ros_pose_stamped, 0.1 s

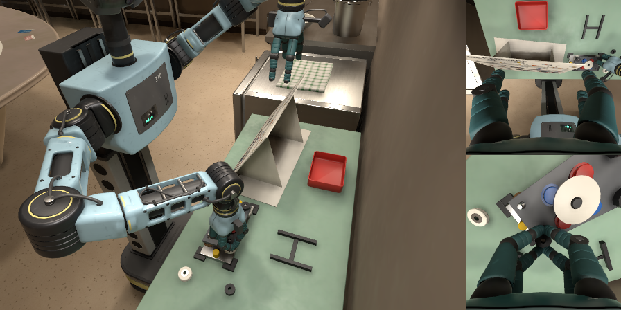R 447 -238 61, 0 0 -100, 50 87 0, 0, tips 19 -4 130, 19 6 131, -19 5 130, -19 -6 131. L 491 88 402, 0 0 -100, 0 -100 0, 112, tips 19 66 131, 19 -66 131, -19 -66 131, -19 66 131. Base. Camera 637 -611 729, -30 68 -67, 93 37 -5
right_pose: {position: {x: 0.4473, y: -0.2381, z: 0.0610}, orientation: {x: 0.258, y: 0.966, z: 0.001, w: 0.001}}
right_gripper: {position: 0.0000}
right_thumb: {thumb_x: 0.0191, thumb_y: -0.0045, thumb_z: 0.1298}
right_index: {index_x: 0.0186, index_y: 0.0062, index_z: 0.1309}
right_middle: {middle_x: -0.0186, middle_y: 0.0047, middle_z: 0.1303}
right_ring: {ring_x: -0.0186, ring_y: -0.0061, ring_z: 0.1309}
left_pose: {position: {x: 0.4911, y: 0.0877, z: 0.4016}, orientation: {x: -1.000, y: 0.000, z: 0.001, w: 0.001}}
left_gripper: {position: 0.1117}
left_thumb: {thumb_x: 0.0186, thumb_y: 0.0661, thumb_z: 0.1310}
left_index: {index_x: 0.0186, index_y: -0.0661, index_z: 0.1310}
left_middle: {middle_x: -0.0186, middle_y: -0.0661, middle_z: 0.1310}
left_ring: {ring_x: -0.0186, ring_y: 0.0661, ring_z: 0.1310}
base: {forward: 0.0000, left: 0.0000, turn_left: 0.000}

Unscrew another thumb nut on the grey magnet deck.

right_pose: {position: {x: 0.4473, y: -0.2382, z: 0.0612}, orientation: {x: -0.101, y: 0.995, z: 0.000, w: 0.002}}
right_thumb: {thumb_x: 0.0190, thumb_y: 0.0061, thumb_z: 0.1242}
right_index: {index_x: 0.0186, index_y: -0.0128, index_z: 0.1201}
right_middle: {middle_x: -0.0186, middle_y: -0.0128, middle_z: 0.1204}
right_ring: {ring_x: -0.0186, ring_y: 0.0136, ring_z: 0.1203}
left_pose: {position: {x: 0.4912, y: 0.0876, z: 0.4015}, orientation: {x: -1.000, y: 0.000, z: 0.000, w: 0.001}}
base: {forward: -0.0001, left: 0.0000, turn_left: 0.000}
